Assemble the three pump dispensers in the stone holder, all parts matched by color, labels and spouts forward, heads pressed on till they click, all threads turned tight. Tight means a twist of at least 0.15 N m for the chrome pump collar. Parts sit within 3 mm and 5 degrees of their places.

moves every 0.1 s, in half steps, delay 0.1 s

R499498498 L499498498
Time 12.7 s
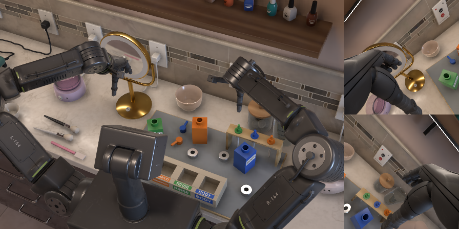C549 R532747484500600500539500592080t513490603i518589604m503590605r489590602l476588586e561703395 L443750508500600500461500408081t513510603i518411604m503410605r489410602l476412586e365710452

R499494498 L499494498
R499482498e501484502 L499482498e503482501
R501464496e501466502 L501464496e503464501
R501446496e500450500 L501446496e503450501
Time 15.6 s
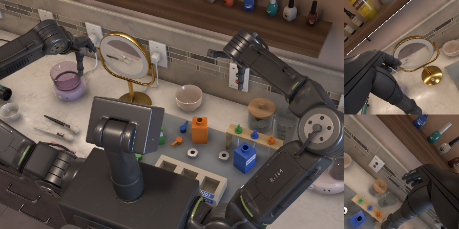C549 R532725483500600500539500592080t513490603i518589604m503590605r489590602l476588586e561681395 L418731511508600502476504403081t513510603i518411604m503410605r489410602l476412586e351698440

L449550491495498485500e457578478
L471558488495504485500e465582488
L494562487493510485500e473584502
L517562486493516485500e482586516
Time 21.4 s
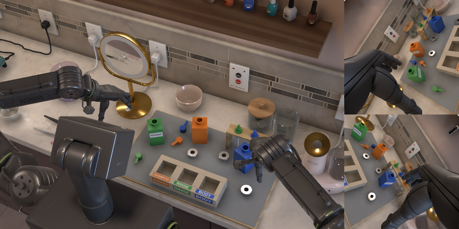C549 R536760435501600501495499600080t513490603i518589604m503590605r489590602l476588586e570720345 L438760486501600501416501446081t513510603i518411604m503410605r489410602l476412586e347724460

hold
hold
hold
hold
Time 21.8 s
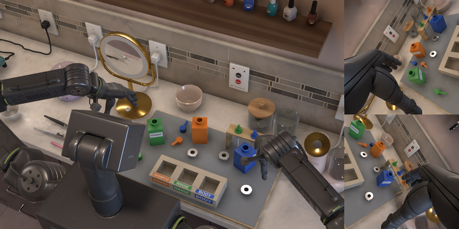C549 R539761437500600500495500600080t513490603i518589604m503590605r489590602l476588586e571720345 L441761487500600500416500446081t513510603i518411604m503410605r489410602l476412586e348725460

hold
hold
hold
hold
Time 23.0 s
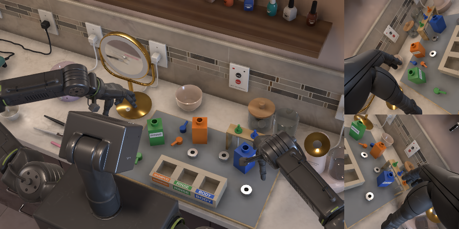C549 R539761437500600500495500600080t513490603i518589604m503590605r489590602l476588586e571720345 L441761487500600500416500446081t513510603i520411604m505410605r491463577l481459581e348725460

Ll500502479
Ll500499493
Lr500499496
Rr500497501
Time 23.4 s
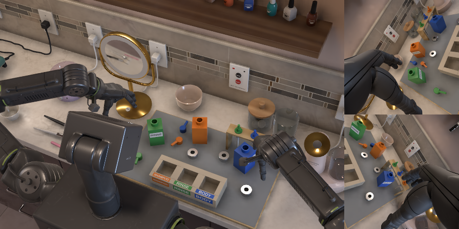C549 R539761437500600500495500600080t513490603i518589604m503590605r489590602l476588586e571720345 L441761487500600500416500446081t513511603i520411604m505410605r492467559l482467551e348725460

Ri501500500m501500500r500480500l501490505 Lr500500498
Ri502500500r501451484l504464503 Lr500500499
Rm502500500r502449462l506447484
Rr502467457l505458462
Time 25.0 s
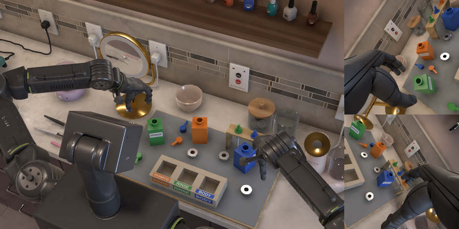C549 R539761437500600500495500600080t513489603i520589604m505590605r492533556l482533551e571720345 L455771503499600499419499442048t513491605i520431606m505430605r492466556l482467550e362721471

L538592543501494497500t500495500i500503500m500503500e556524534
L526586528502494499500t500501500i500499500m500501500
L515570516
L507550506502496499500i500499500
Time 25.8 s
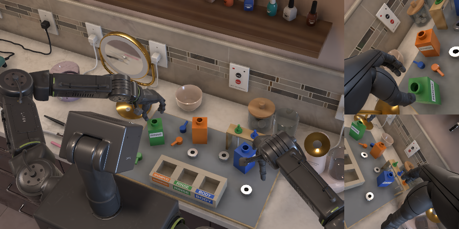C549 R539761437500600500495500600080t513489603i520589604m505590605r492533556l482533551e571720345 L463792511500600500421500438044t513489605i520433606m505432605r492466555l482467550e374727479

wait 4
L497500499
hold
hold
hold
L499520496t500499500
L499540496t501487498i500506499m500506499
L499552496t500498500i500502500m500502500
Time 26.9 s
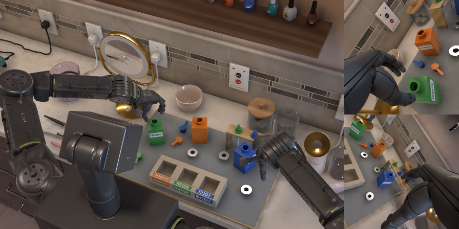C549 R539761437500600500495500600080t513489603i520589604m505590605r492533556l482533551e571720345 L463794511500600500421500438043t513488605i520433606m505432605r492466555l482467550e374728479

L499548498t501486498i500507499m500507499
L499532498t499504500i500499500m500500501
L497514499502500499500t500504500m500499500
hold
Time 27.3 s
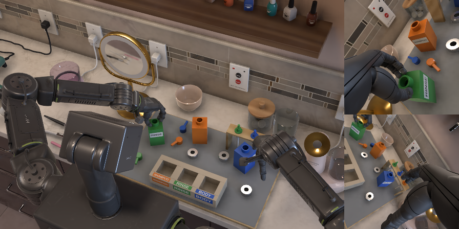C549 R539761437500600500495500600080t513489603i520589604m505590605r492533556l482533551e571720345 L463802511500600500421500438031t513480604i520437605m505437605r492466555l482467550e375732480

Lm500499500
hold
Lt500498500i500502500m500503500
Lt500495500i500504500m500505500
Li500504500m500505500
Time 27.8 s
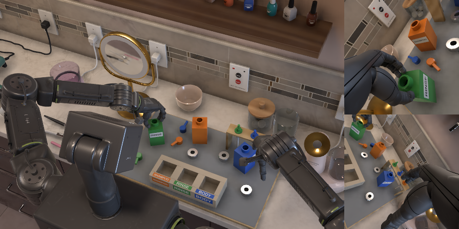C549 R539761437500600500495500600080t513489603i520589604m505590605r492533556l482533551e571720345 L463802511500600500421500438036t513484604i520436605m505437605r492466555l482467550e375732480

Li500504500m500505500
Lt500497500i500504500m500505500
Li500504500m500505500
Lt500497500i500504500m500505500
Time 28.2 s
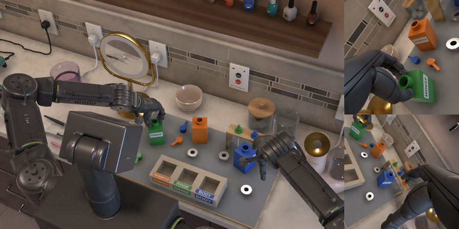C549 R539761437500600500495500600080t513489603i520589604m505590605r492533556l482533551e571720345 L463802511500600500421500438025t513480604i520441605m505443605r492466555l482467550e375732480

Lt499497500i500504500m500505500
Lt499501500i500504500m500500499
Li500504500m500499499
Lt500496500i500501500m500503499
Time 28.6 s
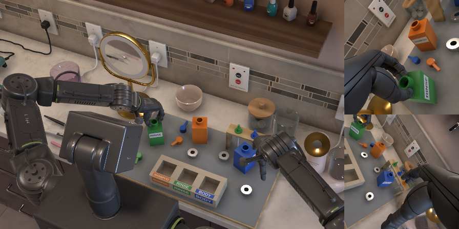C549 R539761437500600500495500600080t513489603i520589604m505590605r492533556l482533551e571720345 L463802511500600500421500438023t513480604i520445605m505445605r492466555l482467550e375732480

Lt501489498i500502499m500506499r500500499l500500499
L499496498r500500497l501500498
L500478496500504500500t501489497i499503499m500506498
L505458490500508500500i499504499l501500498e499476498
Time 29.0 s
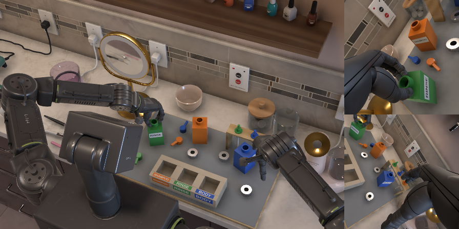C549 R539761437500600500495500600080t513489603i520589604m505590605r492533556l482533551e571720345 L463802511500600500421500438020t513478604i520445605m506446606r492466553l482467548e375732480

L516438470500516500500r500500498l500500498e501464497
L530430445500524500500r500500498
L543436418500532500500t501488497i499505498m499508497r500500498l500500498
L553450400500536500500t501487497i499506499r500500498
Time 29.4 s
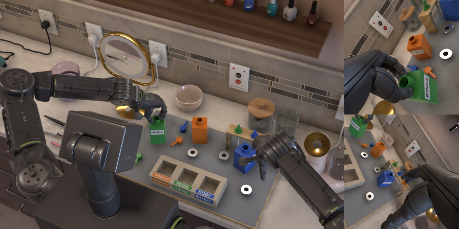C549 R539761437500600500495500600080t513489603i520589604m505590605r492533556l482533551e571720345 L466791505500600500415500447020t513478604i520445605m506446606r492467551l482467546e375727479

L557464389500538500500t501486496i499506498m499509496r500500498l500499498
L560476386498538501500r500499498e548482513
L561484383497536499500e557480514
L562492385497536499500m500508497r500499499l500499499e568484514
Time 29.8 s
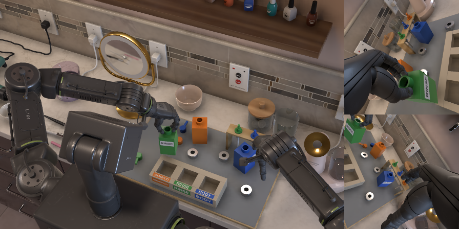C549 R539761437500600500495500600080t513489603i520589604m505590605r492533556l482533551e571720345 L477785486500600501405500467019t513478604i519446605m505447605r492466549l482466544e380723481

L558500391499534498500e570492513
L552508402500532500500
L537518425500524500500
L522524453500516500500r500499499
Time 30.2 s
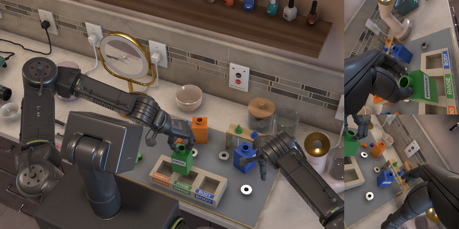C549 R539761437500600500495500600080t513489603i520589604m505590605r492533556l482533551e571720345 L487786467500600501401500487019t513478604i519446605m505447605r492466548l482465543e392721483

L510520477497508499500
hold
hold
hold
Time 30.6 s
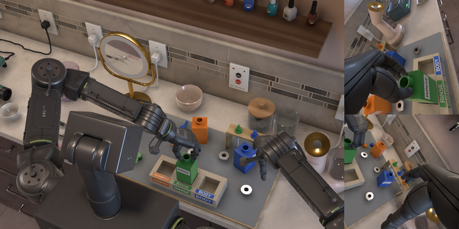C549 R539761437500600500495500600080t513489603i520589604m505590605r492533556l482533551e571720345 L489789463500600500400500492019t513478604i519446605m505447605r492465547l482465543e397723484

hold
L497500497504500499500
L495500498509502496500
L495502498509502496500
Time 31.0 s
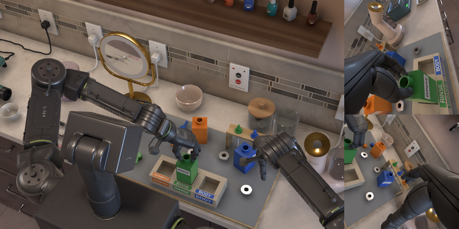C549 R539761437500600500495500600080t513489603i520589604m505590605r492533556l482533551e571720345 L489789463500600501400500493019t513478604i519446605m505447605r492465547l482465543e397723484

L497504499
L497506499504500499500
L497510499
L497512499
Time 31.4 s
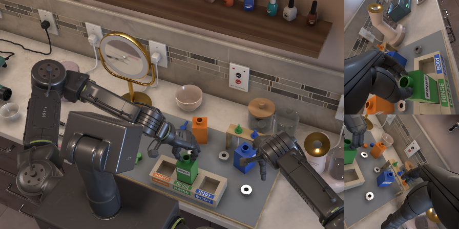C549 R539761437500600500495500600080t513489603i520589604m505590605r492533556l482533551e571720345 L489790463502600505400502493019t513478604i519446605m505447605r492465547l482465543e397724484

L497512499
L497512499
L497512499
L497512499
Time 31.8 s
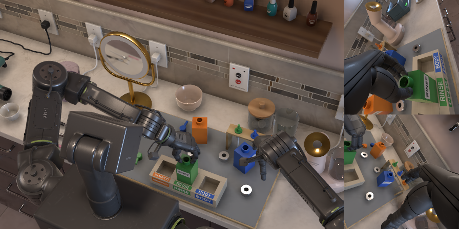C549 R539761437500600500495500600080t513489603i520589604m505590605r492533556l482533551e571720345 L489792463502600505400502493019t513478604i519446605m505447605r492465547l482465543e397726484

L497512499
L497512499
L499512498
L499512498
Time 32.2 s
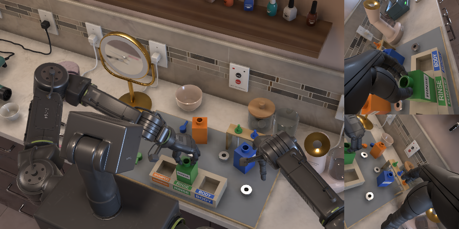C549 R539761437500600500495500600080t513489603i520589604m505590605r492533556l482533551e571720345 L489795464502600505400502493019t513478604i519446605m505447605r492465547l482465543e398728485

L497512499
L497512499
L497512499
L497512499
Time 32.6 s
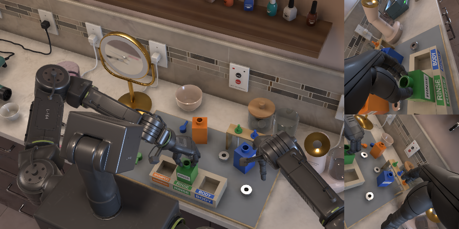C549 R539761437500600500495500600080t513489603i520589604m505590605r492533556l482533551e571720345 L489797464502600505400502493019t513478604i519446605m505447605r492465547l482465543e398730485

L497512499
L497510499
L497498499
Lt500487497i500505499m500509496r499499499
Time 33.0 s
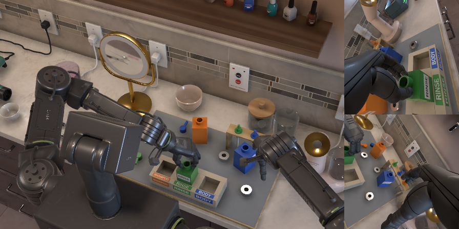C549 R539761437500600500495500600080t513489603i520589604m505590605r492533556l482533551e571720345 L489799464502600505400502493019t513478604i519446605m505447605r492465547l482465543e398731485

hold
hold
hold
hold
hold
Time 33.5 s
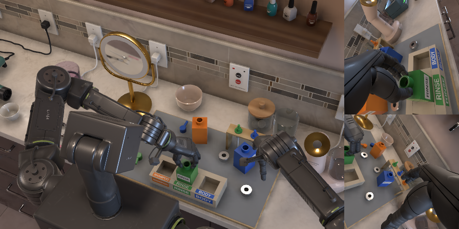C549 R539761437500600500495500600080t513489603i520589604m505590605r492533556l482533551e571720345 L489798464502600505400502493019t513478604i520446605m506447605r491464547l482465543e398731485

L499500496500502500500t500493499i500502500m500504499
L499500498500504500500t500501500i500499500m500499500
L497498499500504500500
L497494499t500502500i500498500m500498500
L498476501500502500500t500502500i500498500m500498500
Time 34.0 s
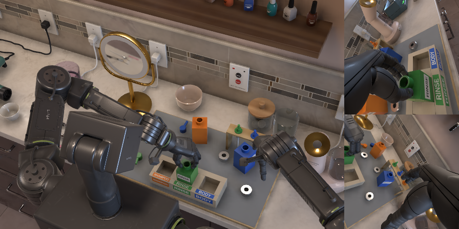C549 R539761437500600500495500600080t513489603i520589604m505590605r492533556l482533551e571720345 L489798463502600505400502495022t513480604i520445605m506445605r491464547l482465543e398731485

L499458509500504500500t500503500i500497500m500497500
L507452540498508501500t500508500i500491500m500490500r500500501l500501503
L517458575498512501500i500490500m500489500r500502505
L525468606496516501500r500501504l501501505
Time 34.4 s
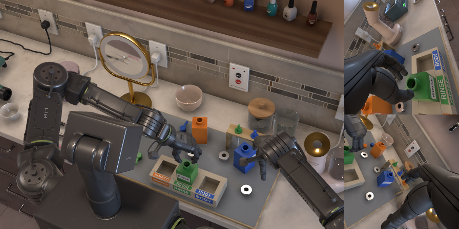C549 R539761437500600500495500600080t513489603i520589604m505590605r492533556l482533551e571720345 L490793466502600505400502497030t513483604i520441605m506441605r491464547l482465544e397726484

L529480622496518501500r500501506
L530490630496520501500l501501503
L529496628498520501500r500501504l500501502
L526502621498518501500r500500502
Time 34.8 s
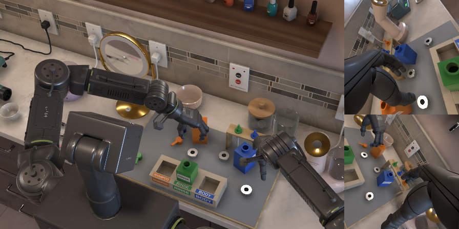C549 R539761437500600500495500600080t513489603i520589604m505590605r492533556l482533551e571720345 L495789486500600502400500508043t513489604i520433605m506433605r491466553l482467549e400725484

L523510607498516501500
L517516581498514501500
L511520556500510500500
L505516530
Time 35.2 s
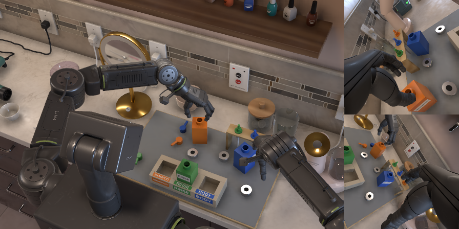C549 R539761437500600500495500600080t513489603i520589604m505590605r492533556l482533551e571720345 L500790506500600500402500518044t513489604i520433605m506433605r491466555l482467550e409735485

L500508511502502499500e514508499
Le506496500
hold
hold
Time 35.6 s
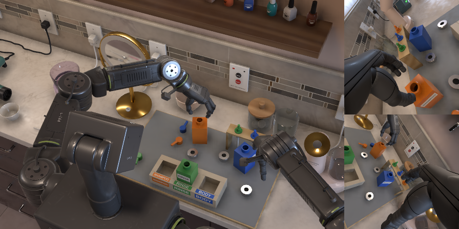C549 R539761437500600500495500600080t513489603i520589604m505590605r492533556l482533551e571720345 L501792510500600500402500520044t513489604i520433605m506433605r491466555l482467550e412737485

hold
L498522501t500497500i500502500m500503500
L499542503t500495500
L499554503t500498500
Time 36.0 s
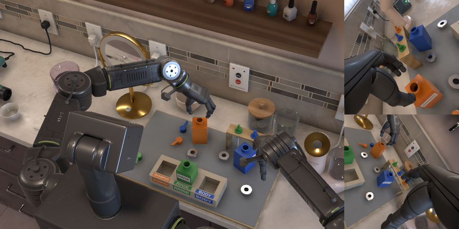C549 R539761437500600500495500600080t513489603i520589604m505590605r492533556l482533551e571720345 L501793510500600500402500520043t513488604i520433605m506433605r491466555l482467550e413737485

L498550501t500496500i500502500m500502500
L497532499500500500500t500501500i500501500m499500500
Lt500501500
Lm500499500
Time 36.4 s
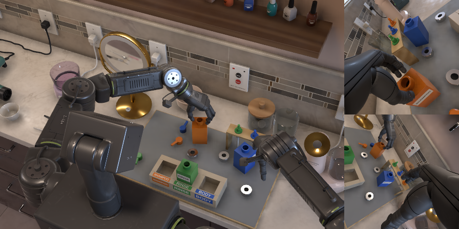C549 R539761437500600500495500600080t513489603i520589604m505590605r492533556l482533551e571720345 L501802511500600500402500520036t513485605i520436605m505436605r491466555l482467550e414743484

hold
hold
Lt500495500i500505500m500505500
hold
Lt500495500i500505500m500501500
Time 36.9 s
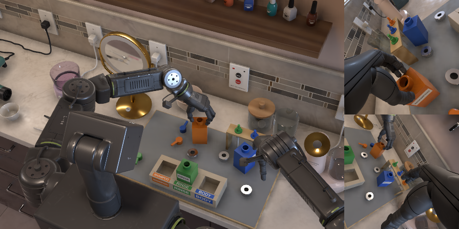C549 R539761437500600500495500600080t513489603i520589604m505590605r492533556l482533551e571720345 L501802511500600500402500520037t513486605i520437605m505436605r491466555l482467550e414743484

L497500499t500496500i500505500
Lt500501500i500505500
Li500505500
Li500505500
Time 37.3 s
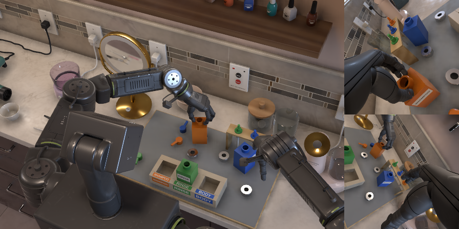C549 R539761437500600500495500600080t513489603i520589604m505590605r492533556l482533551e571720345 L501802511500600500402500520029t513481605i520443605m505436606r491466555l482467550e414743484

Li500505500
Li500505500
Lt500496499i499501499m500502499
Lt500490498i499503498m500505498r500500499l501499499
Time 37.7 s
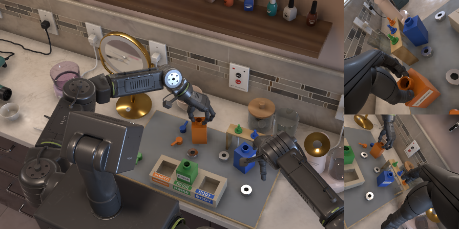C549 R539761437500600500495500600080t513489603i520589604m505590605r492533556l482533551e571720345 L501802511500600500402500520029t513483605i520448606m505437606r491466555l482467550e414743484

Lt501485497i499506498m500507498r500500497l501500498
L497490499500498500500i499508498m500506499
L497474497500494500500t502488497i498510497m500504499l501500498
L493458492500486500500i498512497m500503500r500500498l501500498
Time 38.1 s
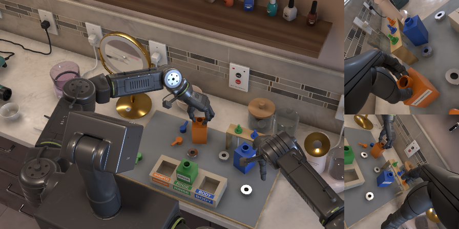C549 R539761437500600500495500600080t513489603i520589604m505590605r492533556l482533551e571720345 L501802511500600500402500520021t512478604i521446606m505443604r491466553l482467548e414743484

Re501498502 L487446484500474500500t502488497i498513496m500503499r500500498e468448506
L478444472500464500500r500500498l500500498e452432504
L469448460500458500500
L461458451500456500500t503487497m500502500r500500498l500500498
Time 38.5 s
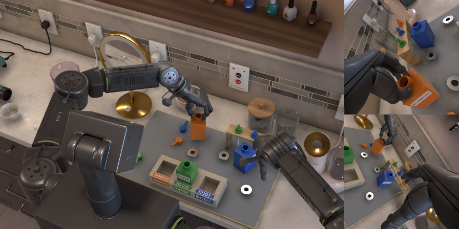C549 R539761437500600500495500600080t513489603i520589604m505590605r492533556l482533551e571720345 L499794509500600500400500507020t511478604i521448606m505445603r492466551l483467546e409735485

L458466443499454498500
L457472440497454499500
L456478438497454499500t504487497r500499498l500499499e466432484
L456482438498454501500
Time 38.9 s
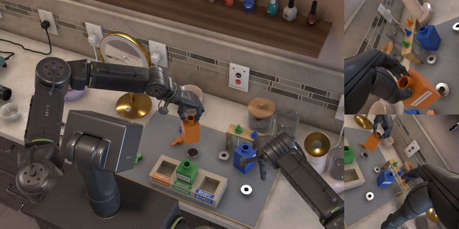C549 R539761437500600500495500600080t513489603i520589604m505590605r492533556l482533551e571720345 L492788500500600501402500479020t511478604i521448606m505445604r492466549l482467544e399721484

L454486439498452501500
L454490439498452501500
L454494439498452501500
L455496440500452500500
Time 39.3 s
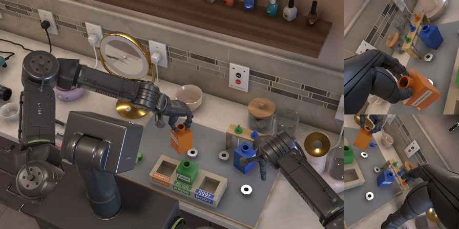C549 R539761437500600500495500600080t513489603i520589604m505590605r492533556l482533551e571720345 L485785489500600500412500453020t512478604i521448606m505445604r492465548l482466543e393714481

L455498440500452500500e499498498
L458504441500454500500e504496500
L459508445499458503500
L467514455499464503500
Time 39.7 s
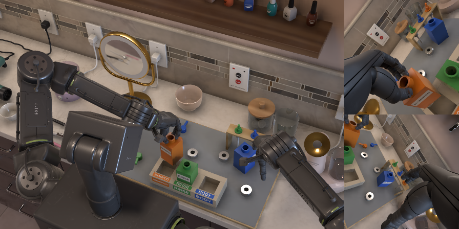C549 R539761437500600500495500600080t513489603i520589604m505590605r492533556l482533551e571720345 L477785478501600500429501430020t512478604i521448606m505445604r492465548l482466543e391713481

L477520468499474503500
L486520482500484500500
hold
hold
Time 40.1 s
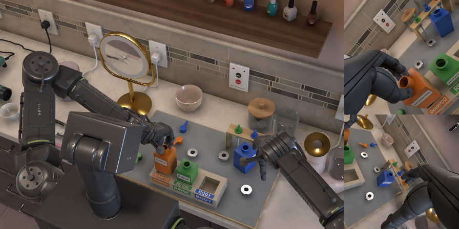C549 R539761437500600500495500600080t513489603i520589604m505590605r492533556l482533551e571720345 L473788472500600500442500418020t512478604i521448606m505445604r492465548l482466543e394715482

L497500499
hold
Lt504487497i497513496m500502499r500499499l500499499
hold
